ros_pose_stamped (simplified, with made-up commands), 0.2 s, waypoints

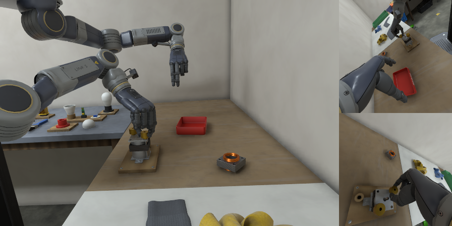R 415 179 100, 0 -1 -100, 98 -20 1, 9, tips 16 30 124, 15 63 125, 7 44 71, -10 40 63, -21 39 57. L 419 525 207, 0 0 -100, -27 96 0, 96, tips 15 12 123, 24 -105 124, 6 -106 125, -10 -40 66, -21 -39 60. Base. Camera 692 -389 326, -31 91 -26, 95 30 -6
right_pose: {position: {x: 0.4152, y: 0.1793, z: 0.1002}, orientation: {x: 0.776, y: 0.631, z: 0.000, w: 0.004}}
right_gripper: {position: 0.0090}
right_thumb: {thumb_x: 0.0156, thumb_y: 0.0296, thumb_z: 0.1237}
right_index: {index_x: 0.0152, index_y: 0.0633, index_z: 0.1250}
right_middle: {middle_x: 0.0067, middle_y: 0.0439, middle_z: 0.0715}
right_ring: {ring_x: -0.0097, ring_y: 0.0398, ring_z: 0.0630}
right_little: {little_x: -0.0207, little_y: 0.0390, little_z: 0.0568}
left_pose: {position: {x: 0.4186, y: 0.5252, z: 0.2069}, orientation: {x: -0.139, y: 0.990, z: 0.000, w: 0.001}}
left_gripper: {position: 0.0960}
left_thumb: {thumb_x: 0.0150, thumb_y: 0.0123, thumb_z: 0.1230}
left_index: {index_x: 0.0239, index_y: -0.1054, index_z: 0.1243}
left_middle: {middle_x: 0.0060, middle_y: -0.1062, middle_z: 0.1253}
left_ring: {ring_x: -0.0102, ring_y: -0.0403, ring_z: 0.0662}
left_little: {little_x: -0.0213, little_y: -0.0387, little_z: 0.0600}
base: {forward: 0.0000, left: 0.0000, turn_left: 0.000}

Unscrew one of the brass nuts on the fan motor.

right_pose: {position: {x: 0.4155, y: 0.1800, z: 0.1001}, orientation: {x: 0.719, y: 0.695, z: -0.001, w: 0.001}}
right_gripper: {position: 0.0000}
right_thumb: {thumb_x: 0.0166, thumb_y: 0.0455, thumb_z: 0.1187}
right_index: {index_x: 0.0182, index_y: 0.0469, index_z: 0.1196}
right_middle: {middle_x: 0.0067, middle_y: 0.0439, middle_z: 0.0691}
right_ring: {ring_x: -0.0097, ring_y: 0.0401, ring_z: 0.0609}
right_little: {little_x: -0.0205, little_y: 0.0396, little_z: 0.0547}
left_pose: {position: {x: 0.4184, y: 0.5255, z: 0.2069}, orientation: {x: -0.139, y: 0.990, z: 0.000, w: 0.001}}
left_thumb: {thumb_x: 0.0150, thumb_y: 0.0120, thumb_z: 0.1231}
left_index: {index_x: 0.0231, index_y: -0.1057, index_z: 0.1242}
left_ring: {ring_x: -0.0102, ring_y: -0.0406, ring_z: 0.0661}
left_little: {little_x: -0.0213, little_y: -0.0390, little_z: 0.0607}
base: {forward: 0.0000, left: -0.0001, turn_left: 0.000}
